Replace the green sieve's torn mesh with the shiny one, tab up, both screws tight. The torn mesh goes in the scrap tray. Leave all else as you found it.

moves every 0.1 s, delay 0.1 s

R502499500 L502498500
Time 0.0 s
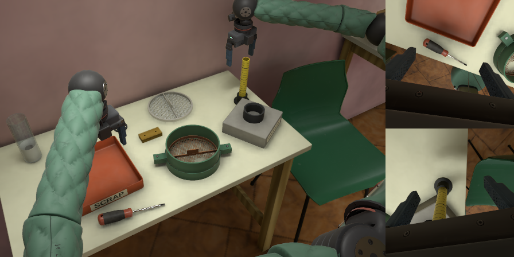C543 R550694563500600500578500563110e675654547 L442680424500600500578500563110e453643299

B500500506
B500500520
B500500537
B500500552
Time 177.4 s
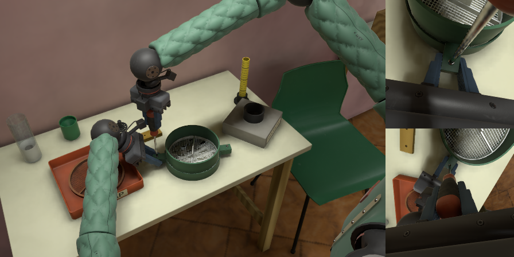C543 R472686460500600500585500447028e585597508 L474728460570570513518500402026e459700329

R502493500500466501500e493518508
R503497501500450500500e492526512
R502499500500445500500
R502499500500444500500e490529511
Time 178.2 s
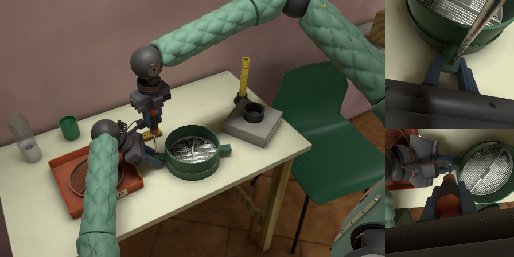C543 R473685460500600500572500569028e585610517 L474728460570570513518500402026e459700329

R502499500500443500500
R502498500500442500500e491524505
R502499501500443500500
R501498501500444500500e492521503
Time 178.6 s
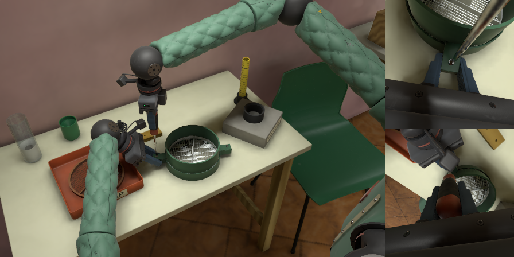C543 R473685460500600500501500600028e584618520 L474728460570570513518500402026e459700329

R502499500500442500500
R502498500500444500500e492519502
R502499500500444500500
R501498500500443500500e492518501
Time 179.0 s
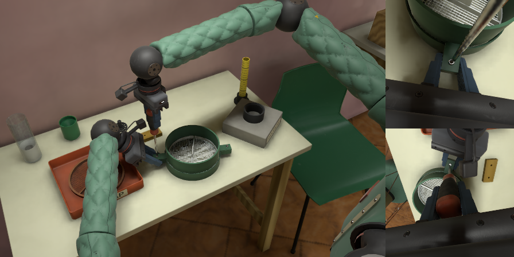C543 R473685460501600500428501569028e583625522 L474728460570570513518500402026e459700329

R501498500500443500500
R501498500500443500500e493517500
R501499500500443500500
R501499500500443501500e494518501
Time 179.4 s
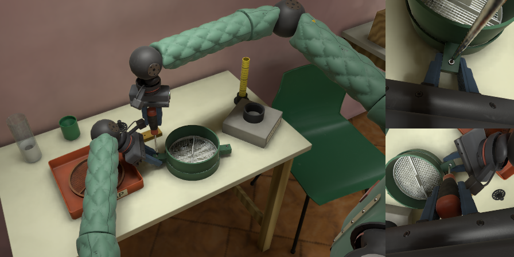C543 R473685460501600501400501496028e582630524 L474728460570570513518500402026e459700329

R501499500500443500500e494515500
R502498501500443500500
R501498500500443500500e494517500
R501499500499455500500
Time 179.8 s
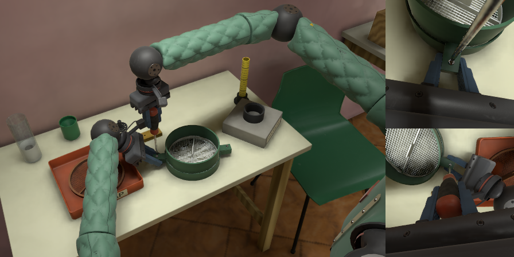C543 R472685460500600501433501425028e581635525 L474728460570570513518500402026e459700329

R501497500500475500500
R502498500
hold
hold
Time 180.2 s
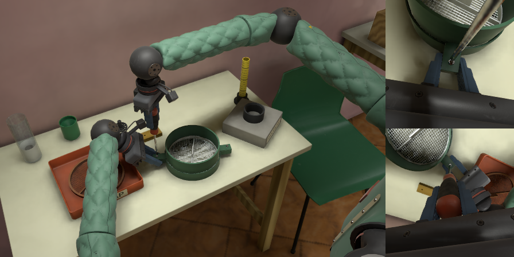C543 R472685460500600501460501408028e581637525 L474728460570570513518500402026e459700329

R502502500
R502506500500504500500
R502505500500522500500e496504498
R502502501500543499500e496497496
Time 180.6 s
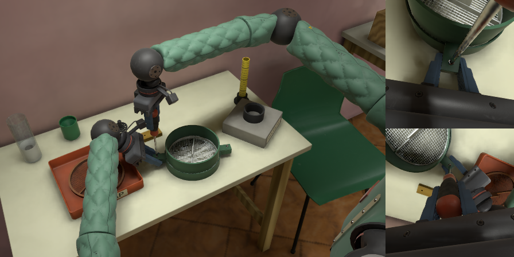C543 R472686460499600501456500410028e581638525 L475728460570570513518500402026e459700329

R502501500500555500500
R502501500500558499500e496495495
R502501500500557499500
R502501500499557499500e496494495
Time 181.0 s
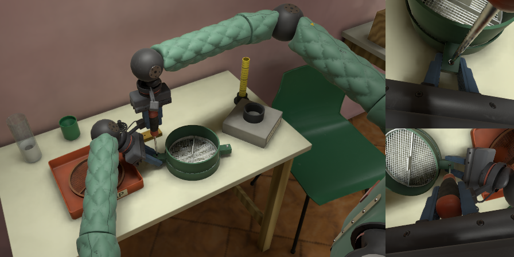C543 R472687460500600501406500465028e581634525 L475728460570570513518500402026e459700329

R502501500499557500500
R503501500499558500500e497492495
R502501499500558499500
R502501499500557499500e496493494
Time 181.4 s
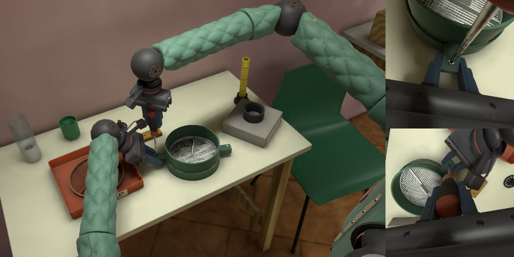C543 R473687460500600500410500544028e582629524 L475728460570570513518500402026e459700329

R502501499499557499500
R502501499499558500500e497493495
R502501499499557500500
R502501499500557500500e496490492
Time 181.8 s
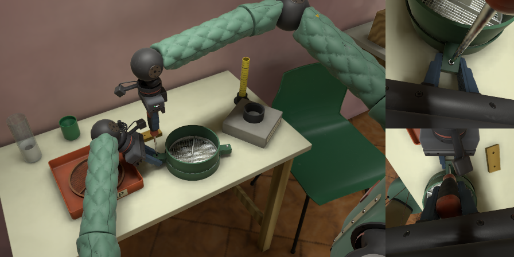C543 R473687460500600500470500595028e583624522 L475728460570570513518500402026e459700329

R501501499499557500500
R501501499499558500500e496488491
R501501499499557500500
R501501499500558500500e496488491
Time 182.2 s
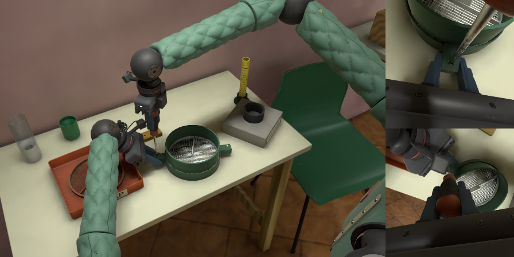C543 R473687460500600500548500588028e584617520 L475728460570570513518500402026e459700329

R501501499500557500500
R501501499499558500500e496487489
R502501500500557501500
R502501500500558501500e496485487
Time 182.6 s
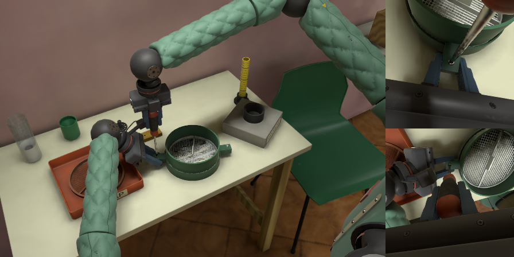C543 R472687460500600500596500526028e584610516 L475728460570570513518500402026e459700329

R501501500500557500500
R501501500500555500500e494487486
R501501500500536500500
hold
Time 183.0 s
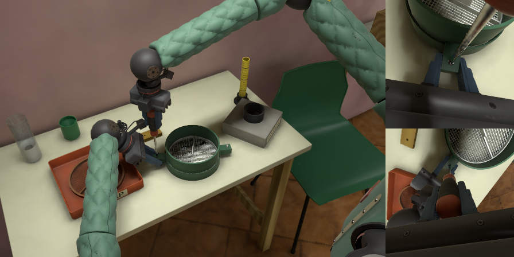C543 R472687460500600500588500452028e585601511 L475728460570570513518500402026e459700329

hold
hold
R502497500
R502494500500496501500
R502493500500478500500e494512504
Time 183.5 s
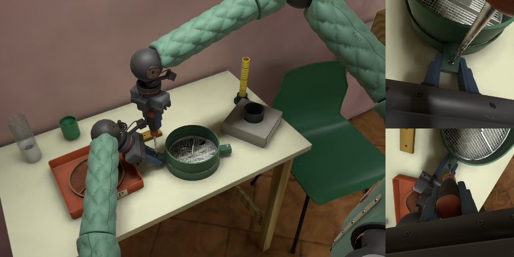C543 R472686460500600500586500448028e585600510 L475728460570570513518500402026e459700329

R502495499500457500500e492521508
R502498499500446500500e491527511
R502499500500444500500
R502498501500443500500e492528511
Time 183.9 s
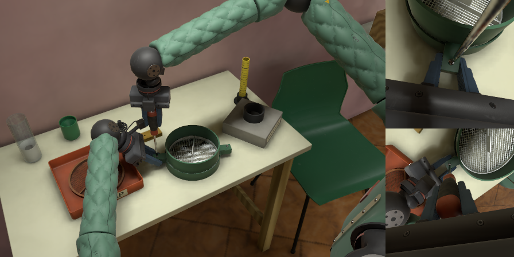C543 R473685459500600500600500505028e585604514 L475728460570570513518500402026e459700329

R502498500500444500500
R502498499500444500500e491525507
R502499500500442500500
R502499501499442500500e492524506
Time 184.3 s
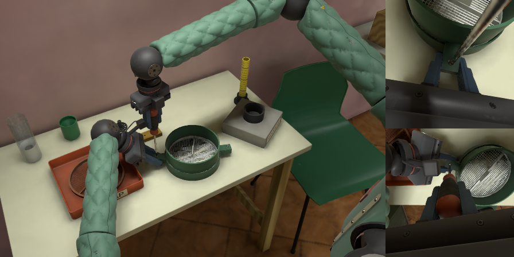C543 R473685459500600500565500576028e585613518 L475728460570570513518500402026e459700329

R502498501500444500500
R501498500500444500500e491522503
R501498500500442500500
R501499500500443500500e492521502
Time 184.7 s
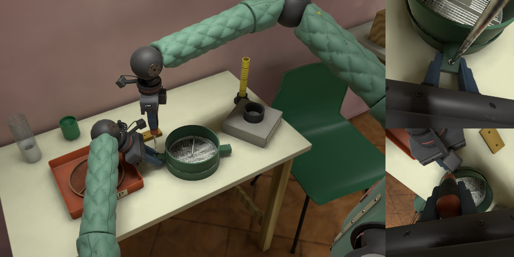C543 R473685460500600500491500600028e584620521 L475728460570570513518500402026e459700329

R502499501500443500500
R502498500500443500500e492519501
R502498501500443500500
R501498500500442500500e493517501
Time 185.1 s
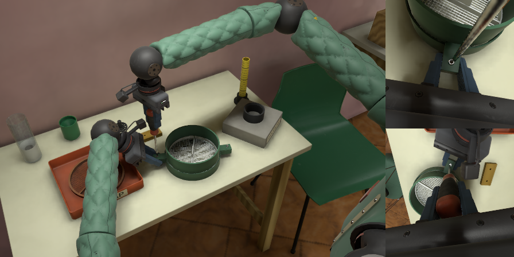C543 R473685460501600500422501562028e583627523 L475728460570570513518500402026e459700329

R501500500500442500500
R501498500500443501500e493516500
R502499500500444500500
R502497500500443500500e493515499
